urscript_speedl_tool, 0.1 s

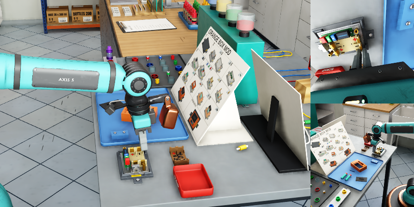R -30 717 1136, 10 99 2, -19 0 98, 6. Camera 756, 0 45 89, 100 -1 0

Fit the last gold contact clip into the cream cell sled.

speedl(in_tool([-0.002, -0.001, -0.009, 0.00, 0.00, 0.00]), a=5)
rq_move(207)
